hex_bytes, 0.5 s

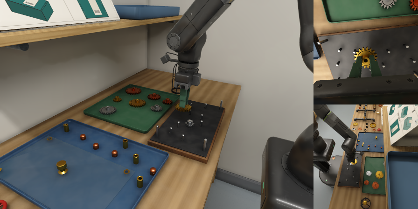R 109 321 655, -1 100 0, 44 0 90, 18. Camera 428, 2 45 89, 100 -4 0

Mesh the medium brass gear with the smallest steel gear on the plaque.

4BF87F895800800800FFF
